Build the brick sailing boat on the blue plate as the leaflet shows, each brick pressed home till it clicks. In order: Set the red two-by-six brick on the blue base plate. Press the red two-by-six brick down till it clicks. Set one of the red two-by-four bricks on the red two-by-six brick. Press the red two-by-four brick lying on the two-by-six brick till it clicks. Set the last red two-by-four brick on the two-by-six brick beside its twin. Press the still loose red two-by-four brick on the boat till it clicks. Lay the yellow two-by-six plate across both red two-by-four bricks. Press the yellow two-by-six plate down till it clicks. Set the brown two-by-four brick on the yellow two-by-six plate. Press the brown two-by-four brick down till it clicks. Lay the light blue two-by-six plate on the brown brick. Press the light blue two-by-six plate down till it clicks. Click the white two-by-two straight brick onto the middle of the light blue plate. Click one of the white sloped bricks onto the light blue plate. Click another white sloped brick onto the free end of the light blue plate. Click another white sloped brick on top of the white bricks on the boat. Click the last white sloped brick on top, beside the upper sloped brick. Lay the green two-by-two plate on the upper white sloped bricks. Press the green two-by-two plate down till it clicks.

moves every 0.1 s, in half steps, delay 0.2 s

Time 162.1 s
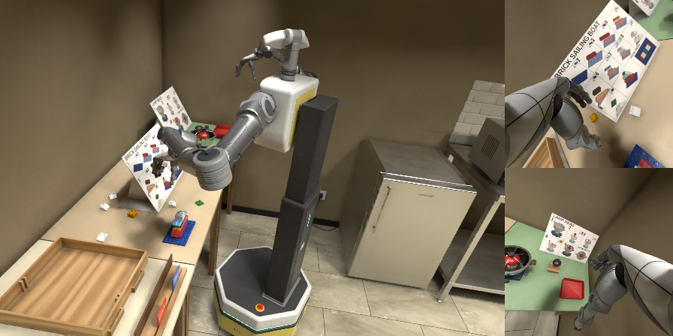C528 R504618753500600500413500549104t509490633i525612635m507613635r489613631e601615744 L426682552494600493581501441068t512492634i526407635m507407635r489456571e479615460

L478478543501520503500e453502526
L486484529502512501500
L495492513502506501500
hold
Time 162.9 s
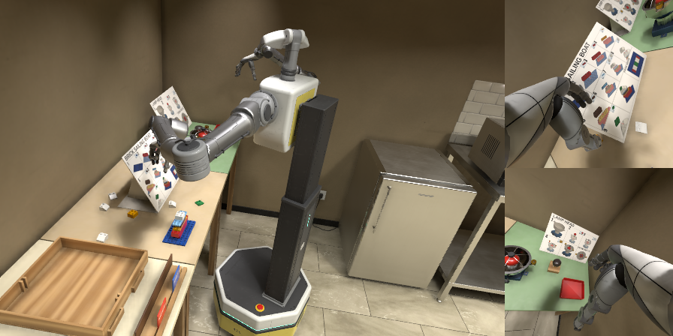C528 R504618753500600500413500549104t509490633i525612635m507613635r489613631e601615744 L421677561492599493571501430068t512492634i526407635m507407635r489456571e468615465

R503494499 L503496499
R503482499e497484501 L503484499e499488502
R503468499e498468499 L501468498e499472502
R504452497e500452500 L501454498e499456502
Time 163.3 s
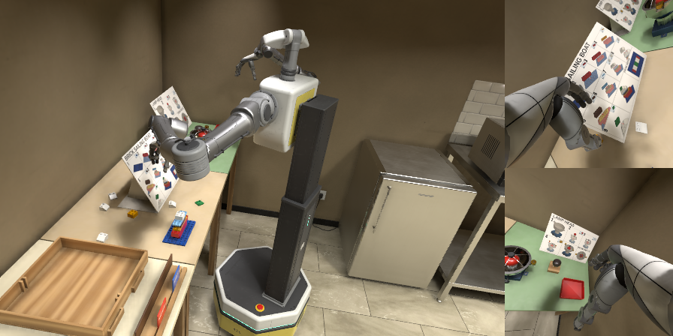C528 R504617753500600500413500549104t509490633i525612635m507613635r489613631e600614744 L421676562492599493571501430068t512492634i526407635m507407635r489456571e468614465

R504444497e499446502 L504446497e497448501
R501440498e496446503 L504442497e497446501
R501448498e496450503 L501446498e497452501
R503456499e497456501 L500454500e497458501
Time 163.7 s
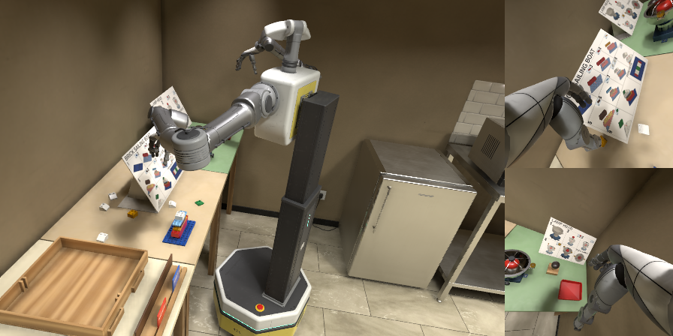C528 R504606753500600500413500549104t509490633i525612635m507613635r489613631e600604744 L421665561492599493571501430068t512492634i526407635m507407635r489456571e468603465

R503458499e500458500 L503458499e497460501
R503458499e497460501 L503458499e499462502
R504458497e498460499 L503460499e499462502
R504466497e501464498 L501468498e501468503
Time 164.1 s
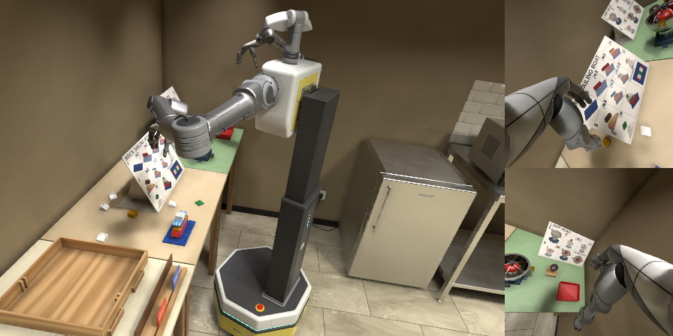C528 R504597753500600500413500549104t509490633i525612635m507613635r489613631e600595744 L421656562492599493571501430068t512492634i526407635m507407635r489456571e468594465

R501482498 L501480498
hold
hold
R503496499
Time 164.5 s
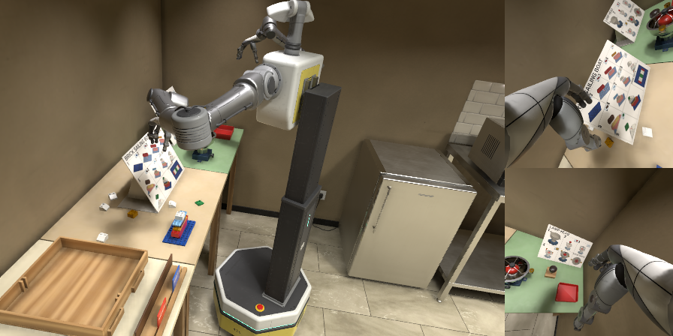C528 R504593753500600500413500549104t509490633i525612635m507613635r489613631e601590744 L421652561492599493571501430068t512492634i526407635m507407635r489456571e468590465

hold
L504498497
B502505500
B507516500
B513529500
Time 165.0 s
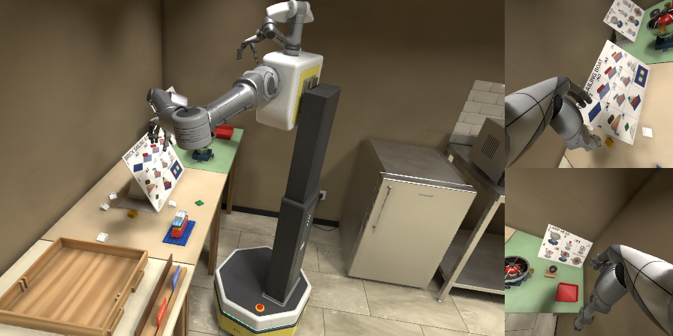C528 R504593753500600500413500549104t509490633i525612635m507613635r489613631e600590743 L421652561492599493571501430068t512492634i526407635m507407635r489456571e468589464

B518541500
B521551501
B524556501
B524556501
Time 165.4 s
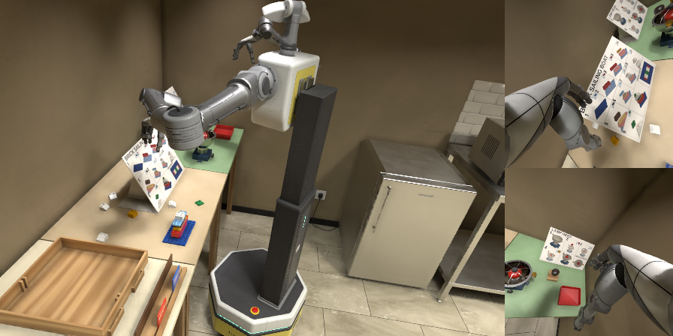C528 R496593747500600499413500549104t509490633i525612635m507613635r489613631e591590737 L412651555491599492571501430068t512492634i526407635m507407635r489456571e459589458

R508498502 B522551501
B518543500
B513531500
B507517500
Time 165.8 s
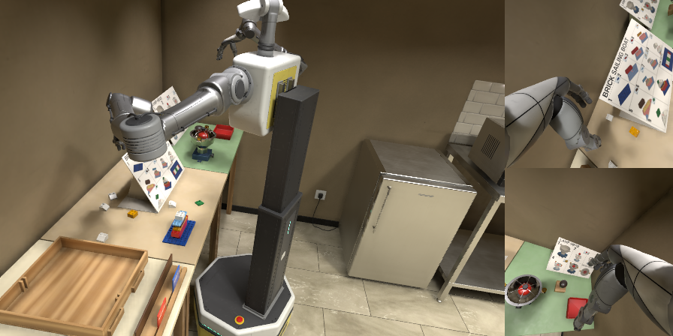C528 R473593730500600500413500549104t509490633i525612635m507613635r489613631e572590722 L391652538492599493572501430068t512492634i526407635m507407635r489456571e440589443

hold
hold
hold
hold
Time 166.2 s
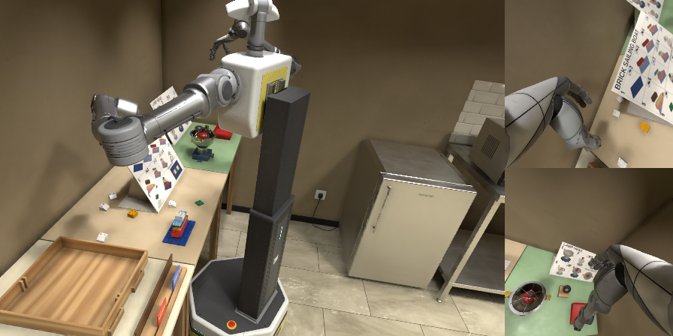C528 R466592725500600500413500549104t509490633i525612635m507613635r489613631e565590716 L384652533492599493572501430068t512492634i526407635m507407635r489456571e433589437

hold
hold
hold
hold
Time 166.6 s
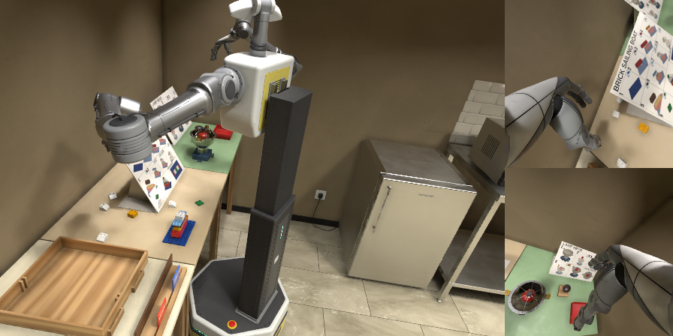C528 R467593726500600500413500549104t509490633i525612635m507613635r489613631e564590716 L385652534492599493572501430068t512492634i526407635m507407635r489456571e433590437

hold
hold
L495504509499506502500
L487512520496514503500
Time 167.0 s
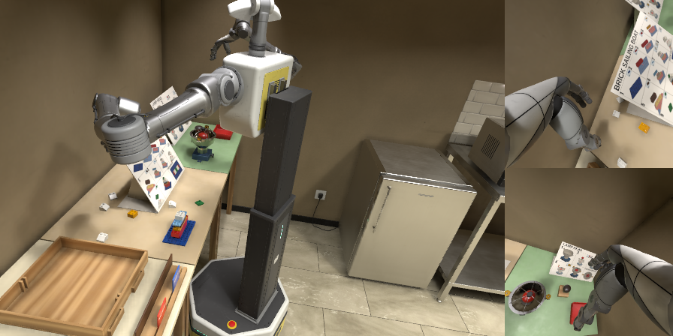C528 R467593726500600500413500549104t509490633i525612635m507613635r489613631e564590716 L385652533492599493572501430068t512492634i526407635m507407635r489456571e433589437

L480516530496522504500
L477520537495526506500e460522529
L475524545495530509500e451508535
L472526551495534511500e444502539
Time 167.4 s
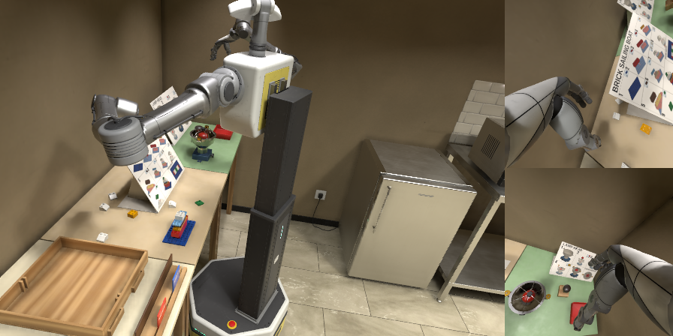C528 R467593726500600500413500549104t509490633i525612635m507613635r489613631e564590716 L382654537489599491565500424068t512492634i526407635m507407635r489456571e429593440

L470526550496534512500e444492539
L473526549497534510500e432454546
L476526544497532510500e424422553
L476524539498530508500e425412560
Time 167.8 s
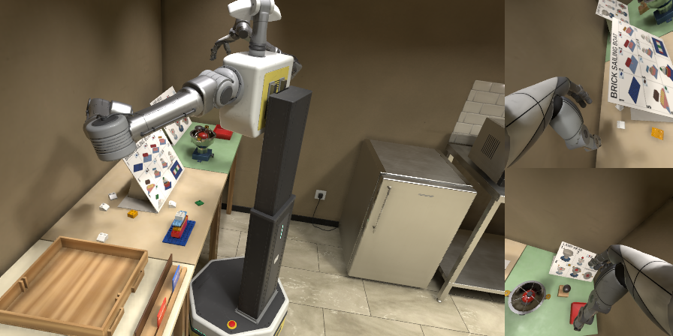C528 R467593726500600500413500549104t509490633i525612635m507613635r489613631e564590716 L375661549480597490543500410068t512492634i526407635m507407635r489456571e414591450

Re497498501 L477524537500528509500e430418568
Re497500501 L475522537500528509500e432422576
Re497502501 L477524537500530509500e437430585
L476528539500532509500e439440594
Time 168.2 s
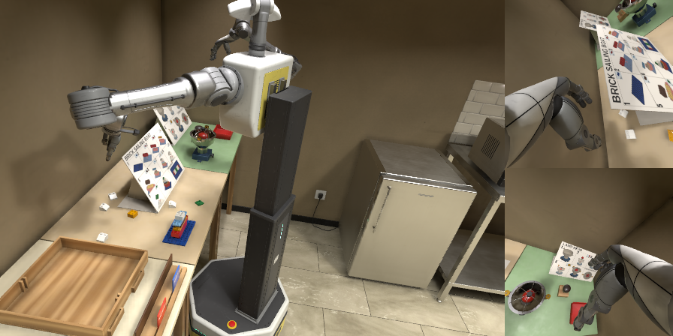C528 R467593726500600500413500549104t509490633i525612635m507613635r489613631e564590716 L369666558471596494523500403068t512492634i526407635m507407635r489456571e399574464

L475532541499536511500e441446603
L473534540499536511500e447458610
L474536538499536511500e455472607
L477538537499538511500e463486604
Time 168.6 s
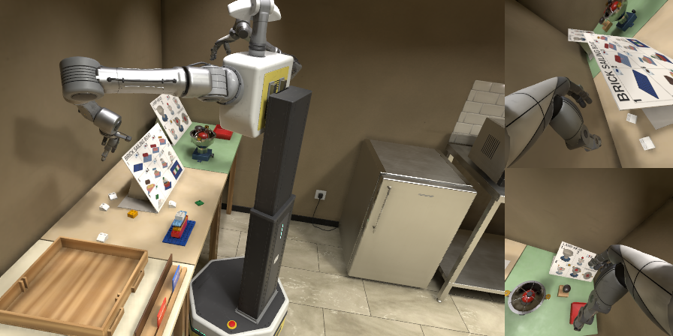C528 R467593726500600500413500549104t509490633i525612635m507613635r489613631e564590716 L364671566464593500502501400068t512492634i526407635m507407635r489456571e390565478

L477536536502538510500
L483540529502536510500
L486544524502536510500
L494554512502538505500
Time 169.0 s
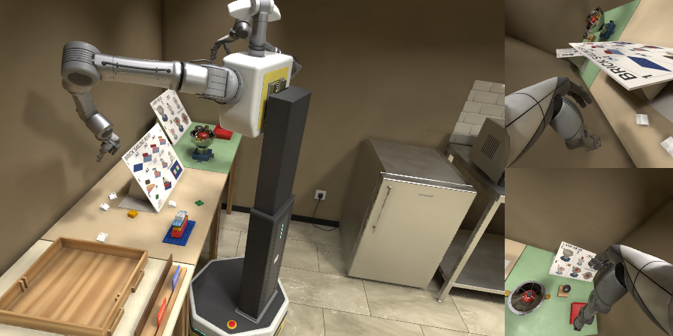C528 R467593726500600500413500549104t509490633i525612635m507613635r489613631e564590716 L358679574459591511475501403068t512492634i526407635m507407635r489456571e382562498

L499564502501538503500
L505580494497534496500
L510596489492532489500
L511596492488524485500
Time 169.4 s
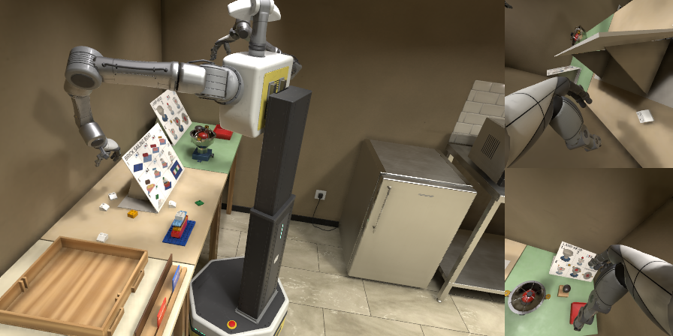C528 R467593726500600500413500549104t509490633i525612635m507613635r489613631e564590716 L356690578460588524450500414068t512492634i526407635m507407635r489456571e379569510

L508588493486516484500
L507570495487510487500
L507556495488506489500e511556562
L505534494492504494500
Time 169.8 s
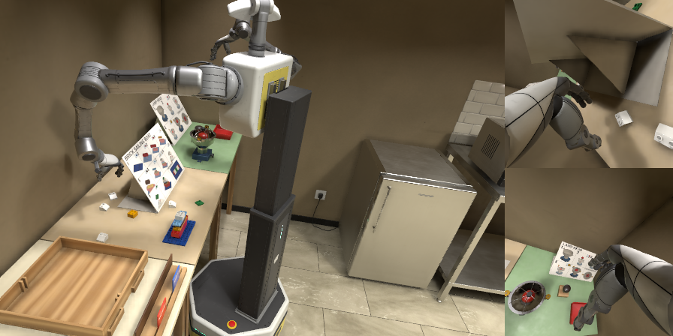C528 R467593726500600500413500549104t509490633i525612635m507613635r489613631e564590716 L358710577474594524435501424068t512492634i526407635m507407635r489456571e378584525

L504514497
hold
hold
hold
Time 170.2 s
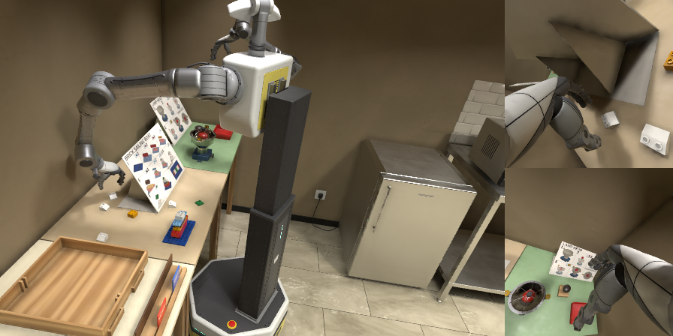C528 R467593726500600500413500549104t509490633i525612635m507613635r489613631e565590716 L359718577480596519432500427068t512492634i526407635m507407635r489456571e380592533

hold
hold
L499498497
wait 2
L506518492500498500500t500498500i500501500m500501500
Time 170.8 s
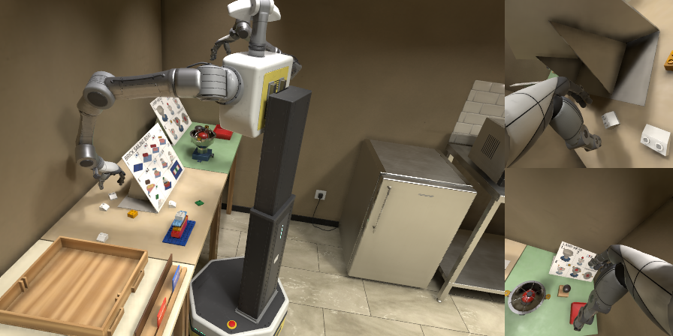C528 R467593726500600500413500549104t509490633i525612635m507613635r489613631e564590716 L359718577480596519432500427068t512492634i526407635m507407635r489456571e380591533

L509538487500496500500t501494500i500504500m500504500
L508548488t501491500i500507500m500508500
L503546495t502490500i500510500m500510500
L501538498500500500500t502489500i500511500m500511500
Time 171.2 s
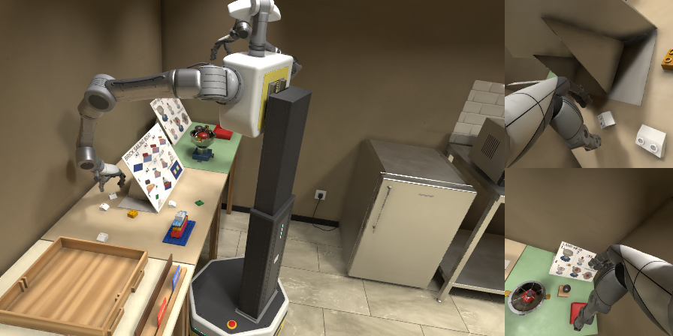C528 R467593726500600500413500549104t509490633i525612635m507613635r489613631e564590716 L360723575480596518433500425063t512488634i526410635m507409635r489456571e381598532

L503528499t502490500i500511500m500511500
L501514498t501491500i500511500m500511500
Lt501492500i500511500m500511500
L502498496t501492500i500505500m500505500
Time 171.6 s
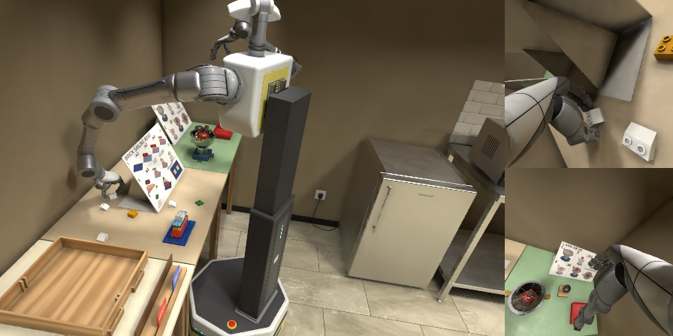C528 R467593726500600500413500549104t509490633i525612635m507613635r489613631e564590716 L360730575480596518433500425040t514477634i526421636m507421635r489456571e383604534

Lt500502500i500503500m500501500
Lt501487497i499506498m499506497r500500499
Lt502474491i498513495m499513494r500500497
Lt504463485i498517493m499518492
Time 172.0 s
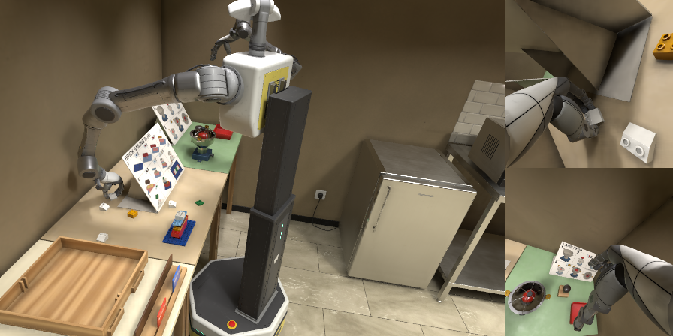C528 R467593726500600500413500549104t509490633i525612635m507613635r489613631e564590716 L360731575480596518433500425029t515474634i526429636m507428636r489456571e383605534

Lt504464486i498517494r500500497
Lt504464486i498519494m499518493r500500497
Lt504465486r500500497
L501496498t504465486i497519494r500500497
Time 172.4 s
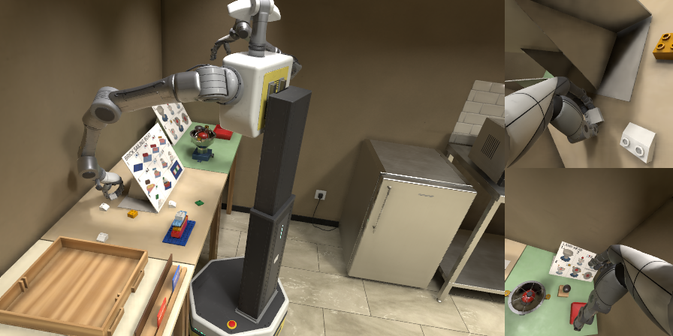C528 R467593726500600500413500549104t509490633i525612635m507613635r489613631e564590716 L360731575480596518433500425025t515471634i526430635m507429635r489456568e383605534

L501478498t504465486r500499497
L504456497t504465486i496518494r500499497
L504434496498500499500t503466487r500499497
L505420494t503467487
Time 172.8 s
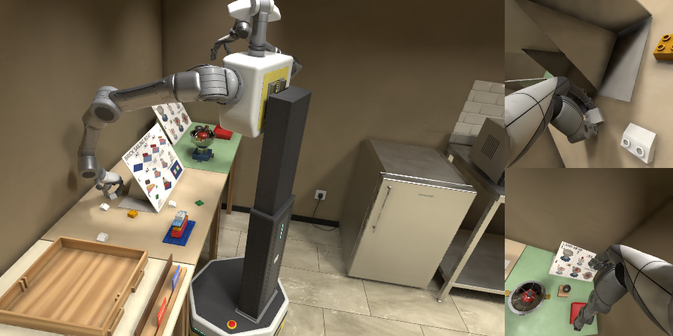C528 R467593726500600500413500549104t509490633i525612635m507613635r489613631e564590716 L360728575479596518433500425025t515471634i526430635m507429635r489455564e382600533

L506402496499500497500t503467487i498518494m499517493r500499498
L506392496500500496500t503467487
L506384496498500495500t503467487r499499499
L506384496t503467487
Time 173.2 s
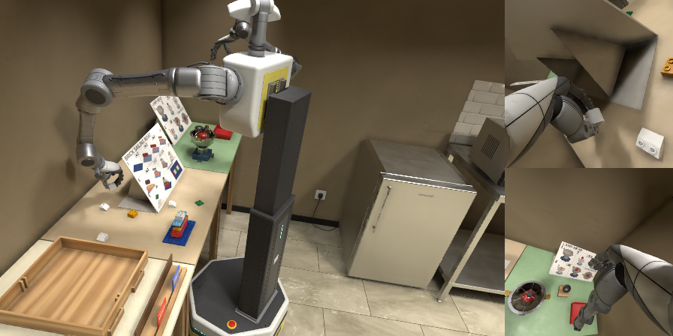C528 R467593726500600500413500549104t509490633i525612635m507613635r489613631e565590716 L361711575480596518434500425025t515471634i525430635m507429635r489454561e378580529

L506384496497500496500t503467487
L507384495t503467487e511396505
L507384495497500496500t503467488e517396506
L506386496497496496500t503467488i498517494e521402495
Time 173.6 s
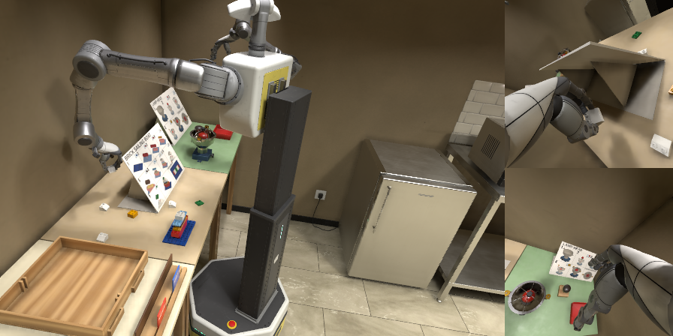C528 R467593726500600500413500549104t509490633i525612635m507613635r489613631e564590716 L362687574481597516434500425025t515471634i526430635m507429635r488454560e379557527

L507400495499488497500t503467488e522416475
L513418493499480497500t503467487e523430464
L515444492498470499500t502468487e519452463
L514466494500464500500t502468488
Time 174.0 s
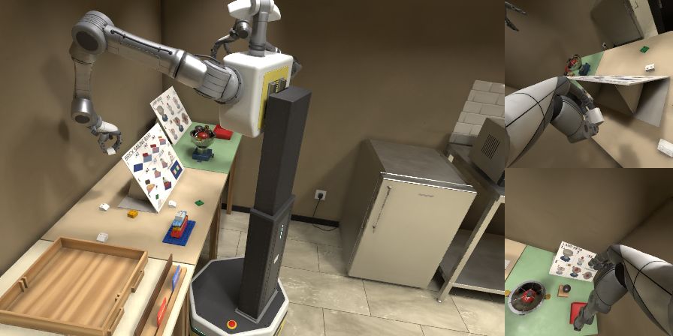C528 R467593726500600500413500549104t509490633i525612635m507613635r489613631e565590716 L364666574482597515438500421025t515471634i526430635m507429635r488454560e383538522

L514480494500462500500t502467488
L514484494500460500500t502467488
L517488493500460500500t502467487
L517488493502462501500t502467487
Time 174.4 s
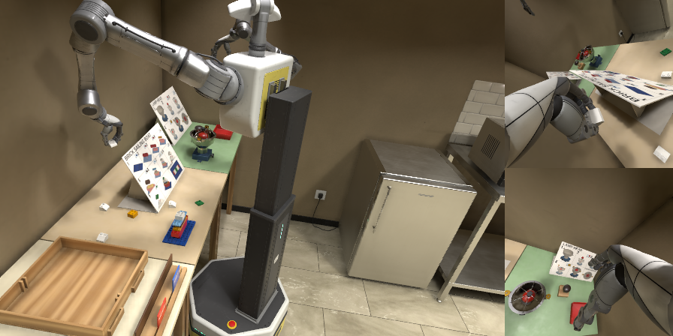C528 R467593726500600500413500549104t509490633i525612635m507613635r489613631e564590716 L366659573479597510457500410025t515471634i526430635m507429635r488454560e386533516

L517490493502462501500t502467488
L517490493502462501500t502467488
L516492495502462501500t502467488
L514494494500460500500t502467487
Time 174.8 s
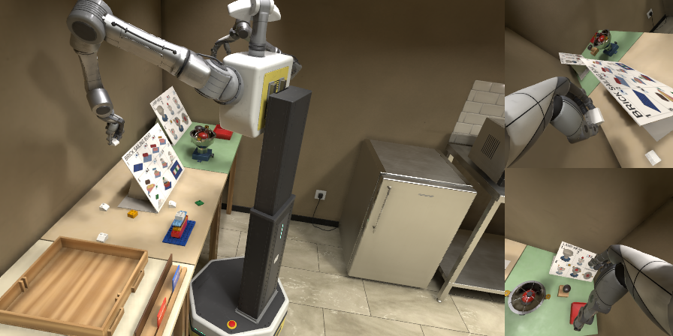C528 R467593726500600500413500549104t509490633i525612635m507613635r489613631e564590716 L369657572477597504484500401025t515471634i526430635m507429635r488454560e388532506

L514494494500460500500t502467487
L514492494502462501500t502467487
L515492492501462503500t502467488
L515494492501462503500t502467488
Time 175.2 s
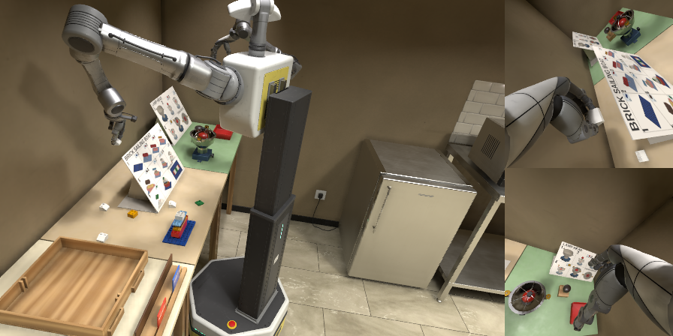C528 R467593726500600500413500549104t509490633i525612635m507613635r489613631e564590716 L372656570477597496516499401025t515471634i526430635m507429635r488454560e389541491

L516494495499462502500t502467488
L515496497500460500500t502467487
L514496498499460502500t502467487
L513496496499462502500t502467488
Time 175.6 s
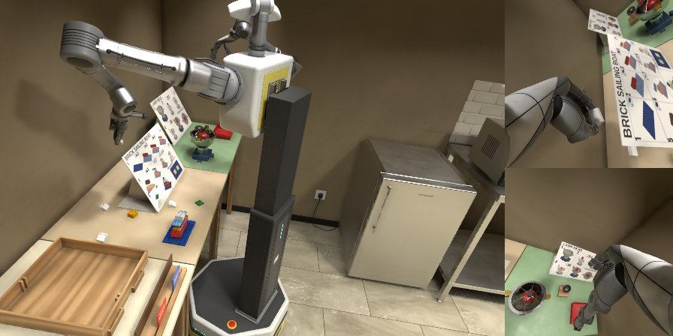C528 R467593725500600500413500549104t509490633i525612635m507613635r489613631e564590716 L375655569478597490540500408025t515471634i526430635m507429635r488454560e389547487

L516496495499462502500t502467488
L516496495499462502500t502467488
L516496495499460502500t502467487e482512540
L514496494499460502500t502467487e483510547
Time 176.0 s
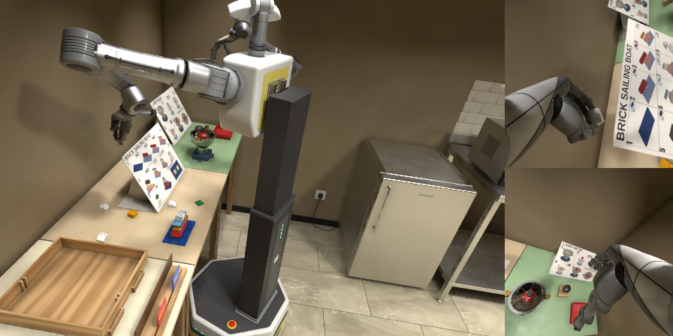C528 R467593726500600500413500549104t509490633i525612635m507613635r489613631e564590716 L378654568482597483567500425025t515471634i526430635m507429635r488454560e386552491

L513498496499462502500t502467488
L513498496497462501500t502467488
L514498494498462499500t502467488
L514498494498462499500t502467487
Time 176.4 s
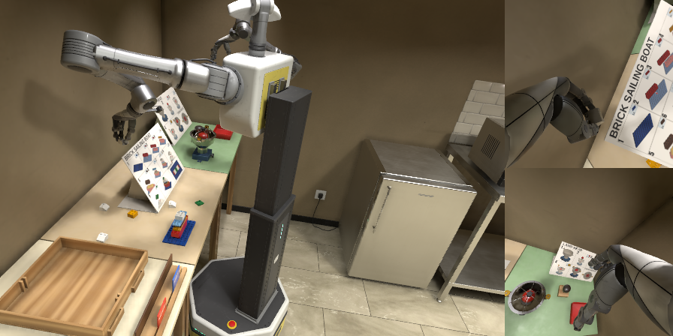C528 R467593726500600500413500549104t509490633i525612635m507613635r489613631e564590716 L381653567486597479585501447025t515471634i526430635m507429635r488454560e383554499

L514498494497460501500t502467487
L514498494497460501500t502467488
L514498494497462501500t502467488i497517494
L513498493498462499500t502467488
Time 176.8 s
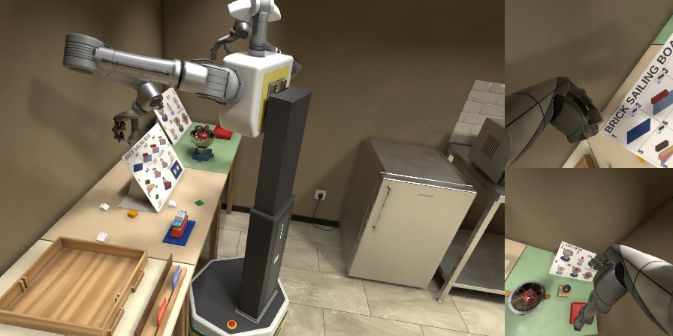C528 R467593726500600500413500549104t509490633i525612635m507613635r489613631e564590716 L383653566492597475595500470025t515471634i526430635m507429635r488454560e381557504

L513498493500460500500t502467487
L513498491498460499500t502467487
L513498491497462501500t502467487
L513498493497462501500t502467487i498518494
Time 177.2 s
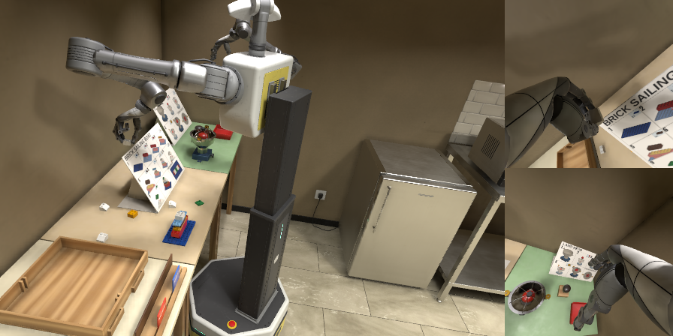C528 R467593726500600500413500549104t509490633i525612635m507613635r489613631e564590716 L387653565501596474600500501025t515471634i525430635m507429635r488454560e379561512

L513498493498462499500t501467487
L513500491498460499500t501467487e497500528
L513500491500462500500t501467487e499490529
L513498493500464500500t501467487e501484530
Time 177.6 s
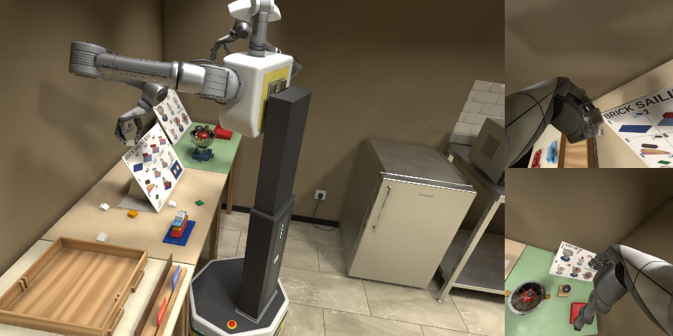C528 R467593726500600500413500549104t509490633i525612635m507613635r489613631e564590716 L390652564508596474596500529025t515471634i526430635m507429635r488454560e378563517

L510498494498468499500t501467487i497517494e501484525
L508498493498472499500t501467488e500488518
L506498492500478500500t501467488e501494512
L505498494500484500500t501467487e500494509
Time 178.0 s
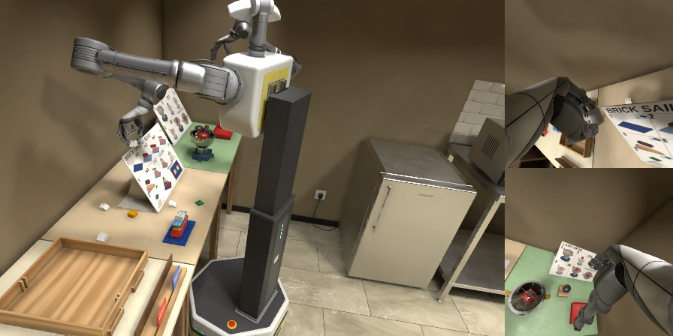C528 R467593726500600500413500549104t509490633i525612635m507613635r489613631e564590716 L392653563514596476587500550025t515471634i526430635m507429635r488454560e378561521

L504498496500490500500t501467487i498518494e500494509
Lt501467487e500498504
L502500496t501467487
Lt501467487
